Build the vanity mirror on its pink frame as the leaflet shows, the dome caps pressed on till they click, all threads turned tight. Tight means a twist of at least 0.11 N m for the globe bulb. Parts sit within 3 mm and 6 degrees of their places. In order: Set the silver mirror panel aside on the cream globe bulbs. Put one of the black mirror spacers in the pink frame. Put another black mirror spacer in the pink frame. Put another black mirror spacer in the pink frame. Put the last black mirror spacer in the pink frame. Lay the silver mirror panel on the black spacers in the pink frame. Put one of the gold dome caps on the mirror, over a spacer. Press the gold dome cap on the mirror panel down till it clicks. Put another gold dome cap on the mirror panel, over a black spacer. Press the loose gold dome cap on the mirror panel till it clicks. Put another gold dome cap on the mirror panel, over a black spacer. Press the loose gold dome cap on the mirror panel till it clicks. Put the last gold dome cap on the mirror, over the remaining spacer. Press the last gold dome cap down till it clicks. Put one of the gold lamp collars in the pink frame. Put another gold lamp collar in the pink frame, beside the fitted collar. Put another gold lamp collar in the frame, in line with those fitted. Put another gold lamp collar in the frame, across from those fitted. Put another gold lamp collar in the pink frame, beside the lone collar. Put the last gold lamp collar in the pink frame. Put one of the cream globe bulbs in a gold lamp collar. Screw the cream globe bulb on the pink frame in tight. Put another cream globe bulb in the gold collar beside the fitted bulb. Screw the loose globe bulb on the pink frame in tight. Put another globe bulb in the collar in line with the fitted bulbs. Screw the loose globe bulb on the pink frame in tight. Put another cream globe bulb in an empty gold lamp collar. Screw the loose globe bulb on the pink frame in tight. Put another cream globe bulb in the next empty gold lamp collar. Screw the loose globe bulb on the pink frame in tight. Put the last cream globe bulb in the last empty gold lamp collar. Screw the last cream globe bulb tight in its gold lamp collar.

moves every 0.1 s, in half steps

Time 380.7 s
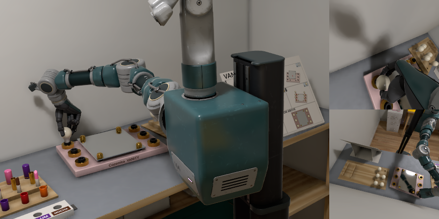C519 R400644633488597479547524585034t505521623i525570625m506572625r490540559l479540553e474582593

R504498498500520500500t518524495i497489497l500501498
Rm499487496
hold
Rt506523494r499501499l500501499
Rt503517496i498492498m500490497r500501499
Rt501506499i499497499m500496499
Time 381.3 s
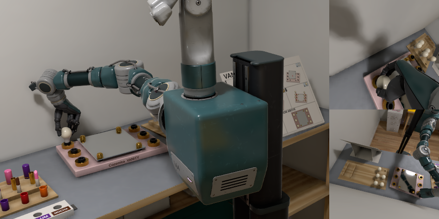C519 R400644633487597480551524582034t517521624i524569625m506572625r490541556l478541551e473583593

Rt500499500i500501500m500501500r500499501l500499501
Rt500499500i500501500m500501500r500499501
Rt500499500i500502500m500502500
Rt500498500i500502500m500502500
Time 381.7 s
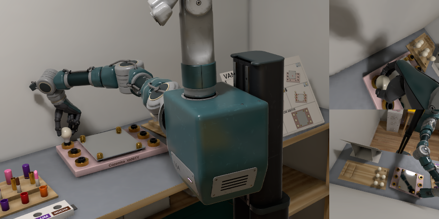C519 R400644633487597480552524582039t518519625i525572625m506574625r490540557l478540552e473583593

Rt499495500i500506500m500505500r500500501l501500501
Rt498489500i499513500m500510500r500500504l501499504
Rt498491500i499511500m500508500r500499504l500499503
Rt498495500r500500506
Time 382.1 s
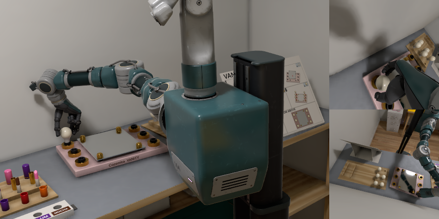C519 R401644633487597480552524582058t516510625i524583625m506583625r490540561l479539555e473583593

Ri500501500l500500502
Rr500501503
Rr500500502
Rl500500502
R502494498
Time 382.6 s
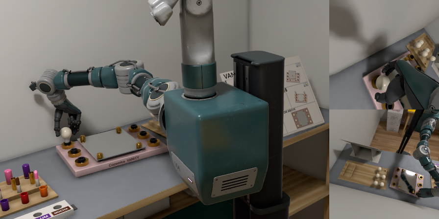C519 R401644633487597480552524582060t515509625i524584625m506584625r491540566l478539557e473583593

R502482498
R502468496l501500501
R504452496
R504446498
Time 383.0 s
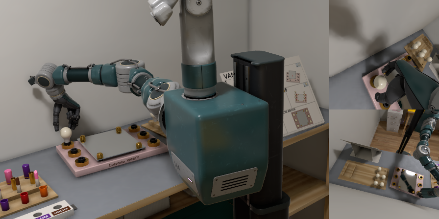C519 R400639633487597480552524582060t515509625i524584625m506584625r491540566l479539559e473583593

R504462498l500500501
hold
hold
hold
hold
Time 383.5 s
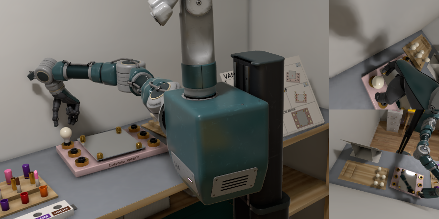C519 R400634633487597480552524582060t515509625i524584625m506584625r491540566l479539560e473583593

B495499500
B484495500
B468491501
B456488501
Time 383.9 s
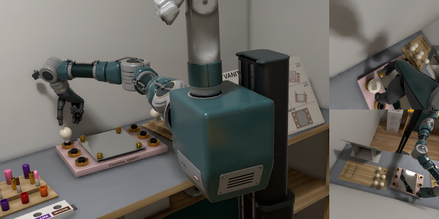C519 R406634637487597480552524582060t515509625i524584625m506584625r491540566l479539560e478582596

B451487500
B456488500
B470492500
B488497501
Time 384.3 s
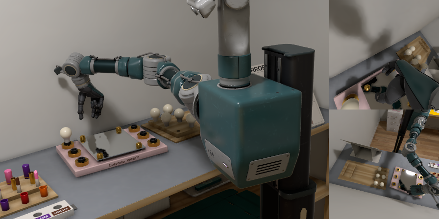C519 R422634648487597479552525582060t515509625i524584625m506584625r491540566l479539560e493583607

hold
hold
hold
hold
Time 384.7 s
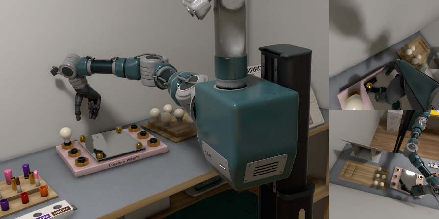C519 R419634646487597480551524582060t515509625i524584625m506584625r491540566l479539560e492583606

hold
hold
hold
hold
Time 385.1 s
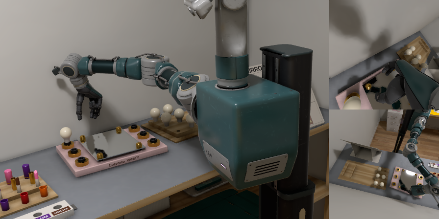C519 R420634647487597480552524582060t515509625i524584625m506584625r491540566l479539560e492583606

R512488501500504500500
R525478506500510500500
R549474515500520500500
R568478521500530500500
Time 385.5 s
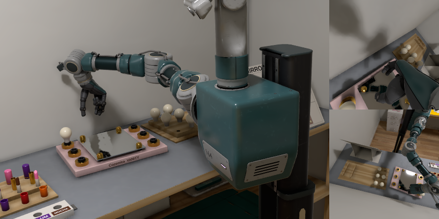C519 R426630649485597481559524577060t515509625i524584625m506584625r491540566l479539560e495581607

R592484529500540500500
R607488535500546500500
R621490538500552500500
R627492540500556500500
